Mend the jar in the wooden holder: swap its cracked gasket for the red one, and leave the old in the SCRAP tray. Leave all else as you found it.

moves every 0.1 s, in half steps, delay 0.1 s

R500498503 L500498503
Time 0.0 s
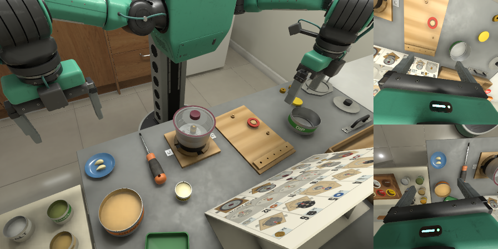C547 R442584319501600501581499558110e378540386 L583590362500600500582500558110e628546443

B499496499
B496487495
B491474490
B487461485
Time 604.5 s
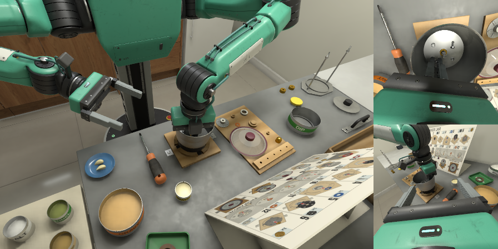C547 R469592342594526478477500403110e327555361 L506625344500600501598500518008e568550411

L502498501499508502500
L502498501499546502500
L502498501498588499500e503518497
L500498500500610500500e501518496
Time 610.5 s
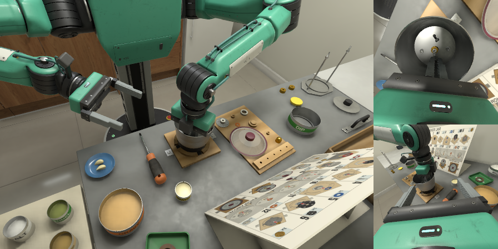C547 R469592342594526478477500403110e327554360 L506626344500600500579500439008e569553411

L502498501499616502500
L500498503499614502500e504514501
L503500503500614500500
L500498503500614497500
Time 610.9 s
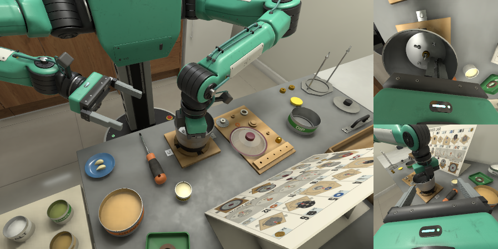C547 R469592342594526478477500403110e327555361 L506626344499600500507500400008e570556412

L500498503500614497500e498512496
L500498503500614500500
L503498503500616500500e498512496
L503500505501616498500
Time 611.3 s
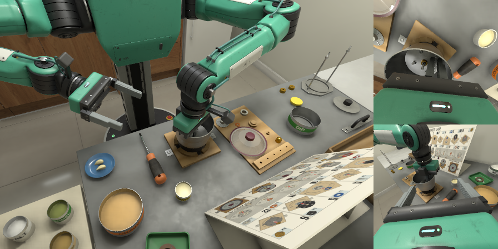C547 R468592342594526478477500403110e327554361 L506625343499600500432499427008e571559411

L503500505500616497500e497510495
L503500505500616497500
L505500504500616497500e497504497
L503498503501608498510
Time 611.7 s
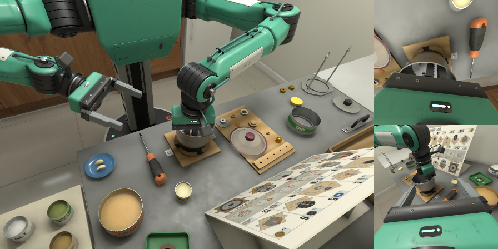C547 R469592342594526478477500403110e327554360 L506626344500600499400500503008e571561412

L500498503501568498507
L500498503501526498500
L500498503
L500496503
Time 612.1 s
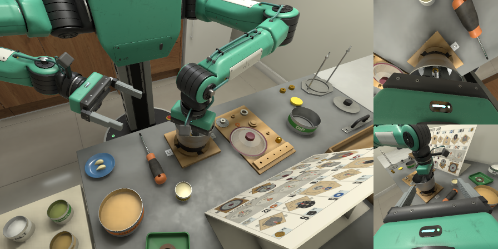C547 R469592342594526478477500403110e327554360 L506626344500600500409500543015e571562411

L502486504
L502476507499492502500
L502480507497454500500
L502490504500412500500e497486500
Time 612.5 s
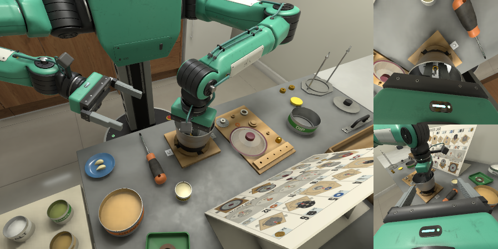C547 R469592342594526478477500403110e327554361 L507623344500600500407500537015e571561412

L500498503500390500500e494486498
L499498502500386500500
L500498503500386500500e496488499
L500498503500386500500
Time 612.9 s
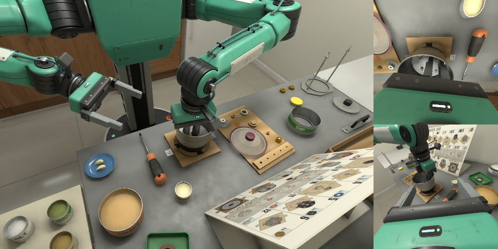C547 R469592342594526478477500403110e327555361 L506622344500600500405500470015e571558412

L500498503500386500500
L500500503500386500500e497488500
L502498501500386500500
L500496503500384500500
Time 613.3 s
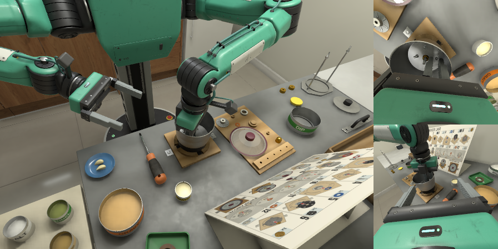C547 R469592342594526478477500403110e327554361 L507622344500600500468500405015e570556412

L500498503500386500500e494488498
L502500501500386500500
L500498503500386500500e493484499
L500498503500386500500
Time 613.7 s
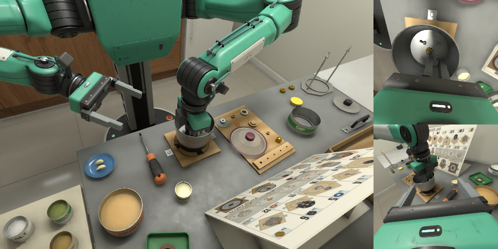C547 R469592342594526478477500403110e327554360 L506622344500600500549500413015e570553412

L500496503500386500500e493482499
L500498503500384500500
L502498501500386500500e492478501
L500502503500394500500
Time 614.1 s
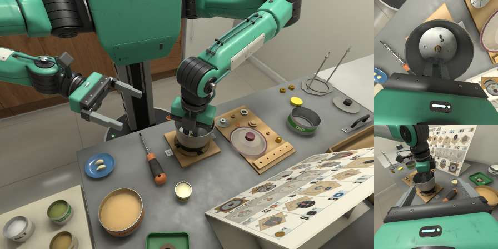C547 R469592342594526478477500403110e327554360 L506622344500600500598500478015e568549412

L500510500500432500500
L500520500
L501518498499496502500
L500506500
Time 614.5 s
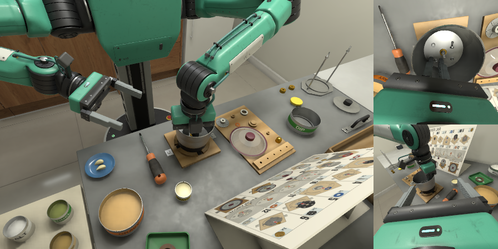C547 R469592342594526478477500403110e327554361 L506625344500600501598500518014e567547412

hold
hold
L502498501500500500486
hold
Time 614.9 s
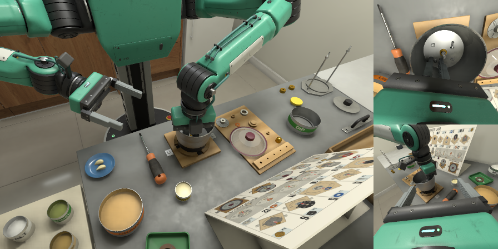C547 R469592342594526478477500403110e327555361 L506626344499600500598501519014e567548412

hold
hold
L502500501498508499500
L502500501498548499500
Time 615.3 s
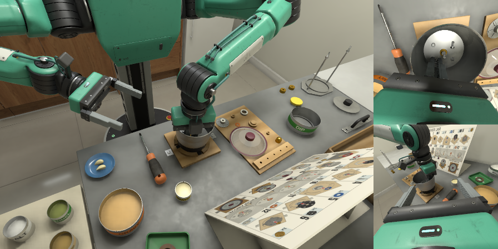C547 R469592342594526478477500403110e327555361 L506626344499600500598501519007e567548412

L502500501500590500500e501516496
L502500501500610500500
L500500503500614500500e503518497
L499500502500614500500
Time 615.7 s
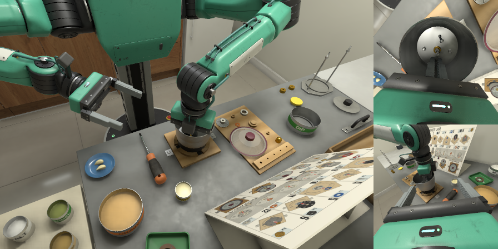C547 R469592342594526478477500403110e327554361 L506625344500600500594500466007e568550412

L499500502500616500500e503520497
L500500503500614500500
L500500503499614502500e504518498
L500500503500616500500
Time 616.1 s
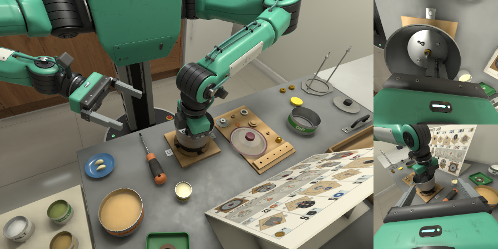C547 R469592342594526478477500403110e327555361 L506625344500600500538500408007e569554411

L500500503500616500500e500514497
L500500503500614500500
L500500503500614500500
L502500504500614500500e500514497
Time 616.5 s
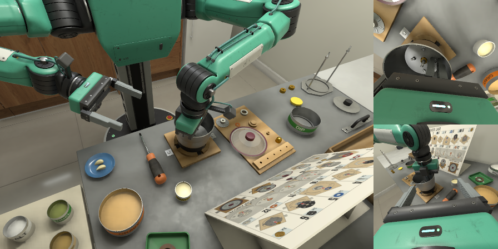C547 R469592342594526478477500403110e327555361 L506625344500600500448500415007e570557411

L503500505501616498500
L503500505500616497500e497512495
L503500505500616497500
L505500504501618496500e495506496
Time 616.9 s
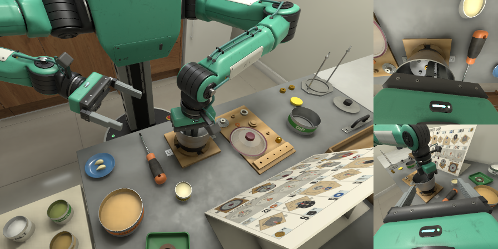C547 R468592342594526478477500403110e327554361 L506625343499600499404499471007e571560412

L503500503503610497510
L503500503501568498507
L500498503500526500500
L500486506
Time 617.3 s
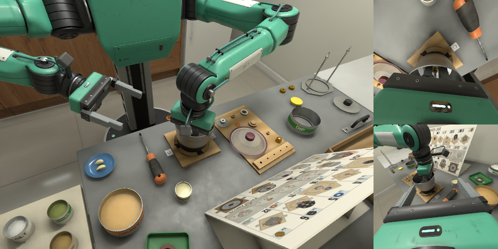C547 R469592342594526478477500403110e327555361 L506626344500600501409500541014e571562411

L500474506499492502500
L500478506499454502500e502480504
L502492504500412500500
L500498503500390500500
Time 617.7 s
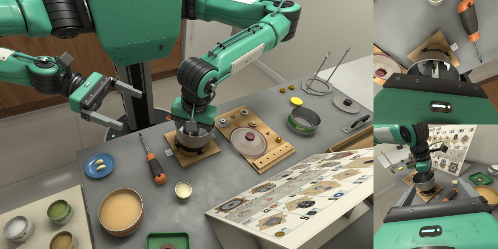C547 R469592342594526478477500403110e327555361 L506622344500600500402500521015e571559412

L500500503500386500500e497490500
L500498503500386500500
L500496503500386500500
L500498503500386500500e494488498
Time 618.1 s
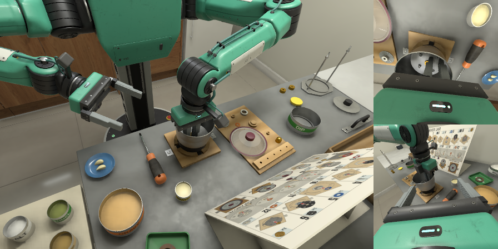C547 R469592342594526478477500403110e327555361 L506622344500600500413500451014e571557412

L502498501500386500500
L502498501500386500500e494486498
L502498504500386500500
L500498503500384500500e493488496
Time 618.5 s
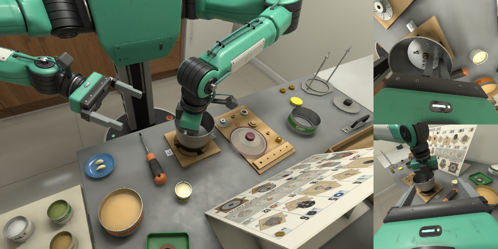C547 R469592342594526478477500403110e327554361 L507622344500600500488500401015e570554412

L500498503500384500500
L500498503500386500500e491482498
L500498503500386500500
L500498503500386500500e491484498
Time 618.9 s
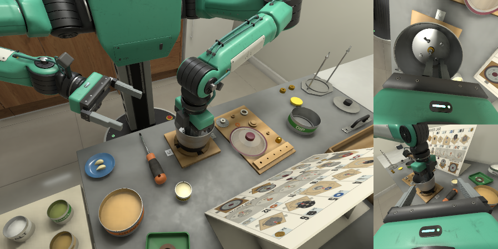C547 R469592342594526478477500403110e327555361 L506622344500600500566500425015e569551412

L502498501500386500500
L502498501500384500500e492480501
L500500503499394502500
L500510500499434502500
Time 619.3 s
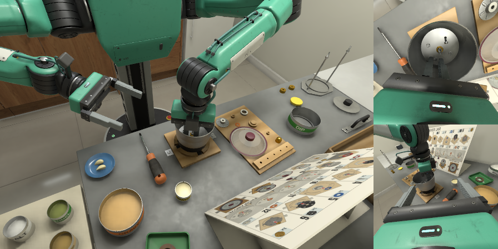C547 R469592342594526478477500403110e327555361 L507622344500600500600500498015e568547412

L500522500500474500500
L500516500
hold
L499500502
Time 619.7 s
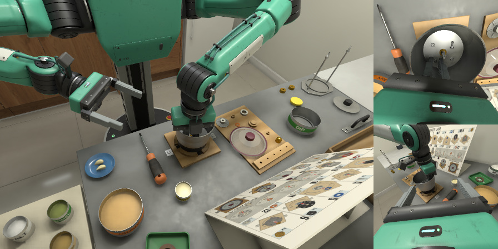C547 R469592342594526478477500403110e327554361 L506626344500600500598500519014e567547412

hold
L499500502500500500486
hold
L502498501
L502498501
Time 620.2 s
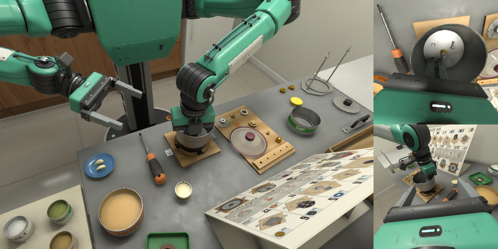C547 R469592342594526478477500403110e327555361 L506626344500600500598500519008e567547412

L502498501500508500500
L502498501500542500500e500506497
L502500501499578502500
L502500501499596502500e506516500
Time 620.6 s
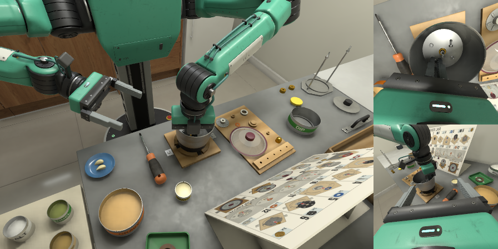C547 R469592342594526478477500403110e327554361 L506626344500600501600500499007e567547411

L502500501500594500510
L500500503500560500507
L500500503500524500500
hold
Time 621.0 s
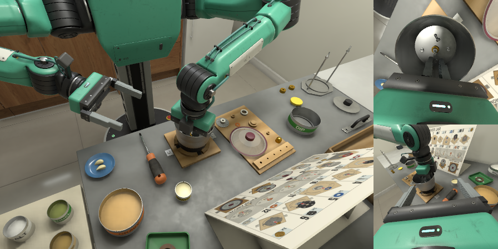C547 R469592342594526478477500403110e327555361 L506626344500600501586501448014e568550411

L500498503498492499500
L500498503500458500500
L502498501500422500500e493486499
L502498501500404500500
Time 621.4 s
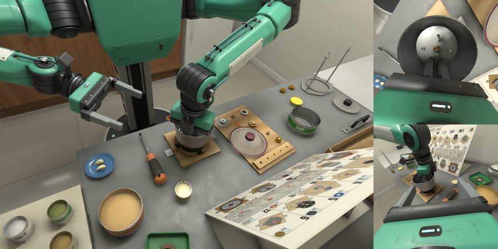C547 R469592342594526478477500403110e327554361 L506626344500600501594500466014e568550411

L500498503500408500500
L500498503499440502500
Le496492499
hold
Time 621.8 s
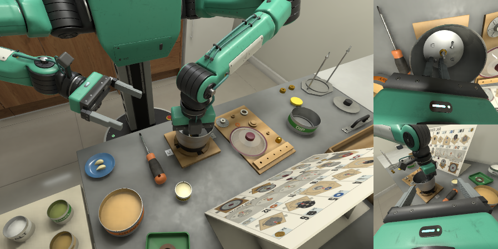C547 R469592342594526478477500403110e327555361 L506626344500600500599500517014e567547412

hold
L502498501500500500500
L500492503
L499464507
L496438517
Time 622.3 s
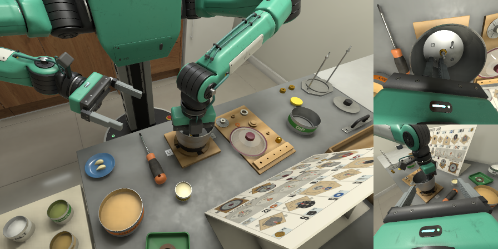C547 R469592342594526478477500403110e327555361 L506625344500600500598500519014e567546412

L484448544
L471476562500494500500
L480494546500462500500e499476510
L492498519500428500500e490476502
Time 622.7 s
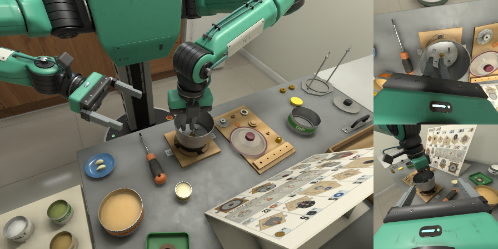C547 R469592342594526478477500403110e327555361 L503616351500600500598500520014e569540415

L499498504500410500500e487478500
L499500502500404500500
L502498501500404500500e486478501
L502498501499404502500
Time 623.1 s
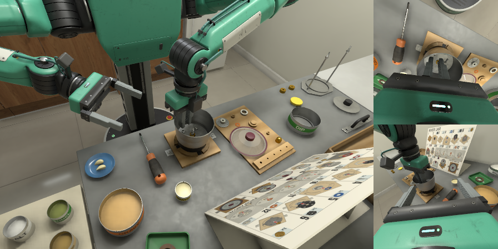C547 R469592342594526478477500403110e327555360 L502616353500600500575500566014e566535416

L500498503499404502500e485474503
L500502503500412500500
L497520503500444500500
L496542505
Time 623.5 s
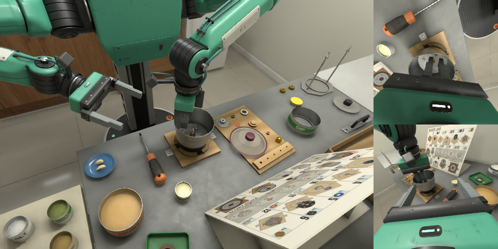C547 R469592342594526478477500403110e327554361 L502617353500600500508500600014e563529417

L499542504
L500528503
L500514503
L500504503500500500500
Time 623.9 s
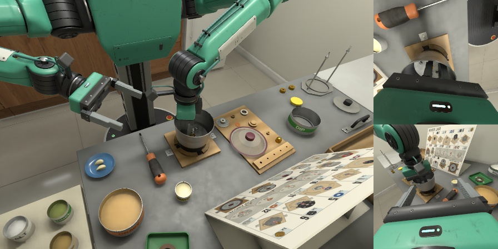C547 R469592342594526478477500403110e327554361 L501624354500600500499500600014e563533415

hold
hold
L500498503500500500486
hold
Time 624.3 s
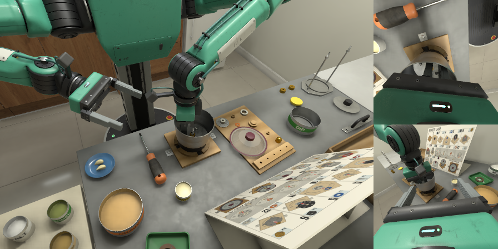C547 R469592342594526478477500403110e327555361 L501625354500600500499500600014e563533414

hold
hold
L500498503500526500500e501504498
L500498503500570500500
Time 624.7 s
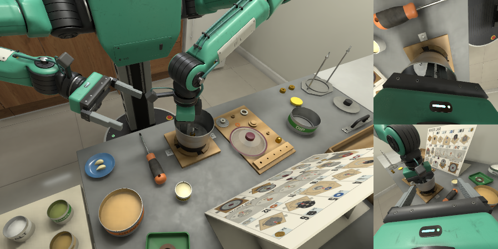C547 R469592342594526478477500403110e327555361 L501625354500600500501500600008e563533414

L500498503500602500500e515528497
L500498503500612500500
L502498504500614500500e515530497
L500498503500614500500
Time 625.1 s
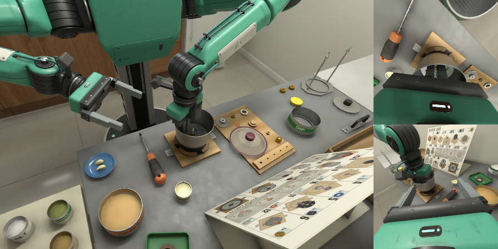C547 R469592342594526478477500403110e327554361 L501625354500600500559500581008e565538414

L500498503500614500500e513528497
L502498501500614500500
L502498501500616500500e508522499
L503498503498616499500
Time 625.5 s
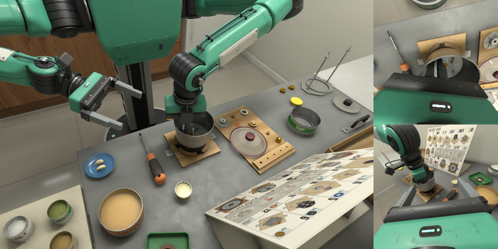C547 R469592342594526478477500403110e327554360 L501625354500600500599500511008e568544414

L502498501497616500500e507522498
L500498503498616499500
L503498503498616499500e503516497
L504500501497616497500
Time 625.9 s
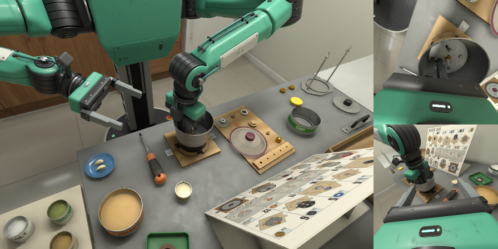C547 R469592342594526478477500403110e327554361 L501625354499600501575502434008e570549414

L506500500497616497500
L503500500496616499500e503518497
L503500500497616500500
L503498503498614499500e501510498
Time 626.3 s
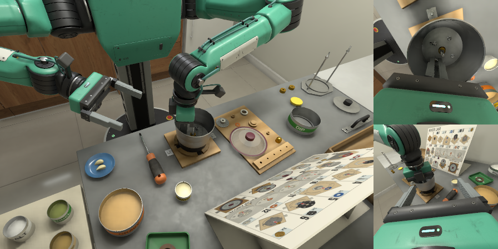C547 R469592342594526478477500403110e327554361 L501625354500600501500501400008e571553413

L503498503500588500500
L502498501500544500500
hold
hold
